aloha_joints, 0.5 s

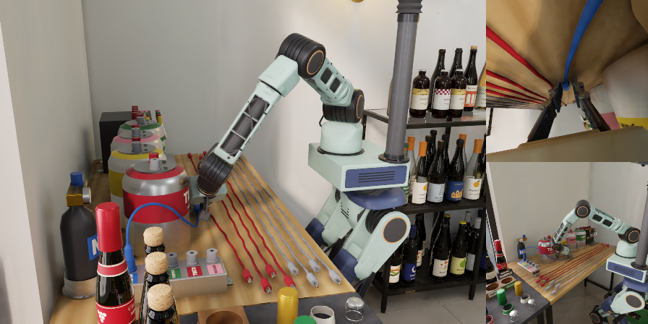R joints -47 57 -22 93 -30 59 -43, 506 55 23, 8 -76 -64, 100 10 0, 25. Torso joints 325. Base. Camera 671 1325 551, -22 -93 -29, -97 23 0
[-0.813, 0.996, -0.390, 1.629, -0.529, 1.034, -0.756, 0.18, 0.325, 0.000, 0.000, 0.000]

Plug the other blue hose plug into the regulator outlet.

[-0.805, 1.003, -0.391, 1.628, -0.530, 1.026, -0.757, 0.11, 0.324, 0.000, 0.000, 0.000]
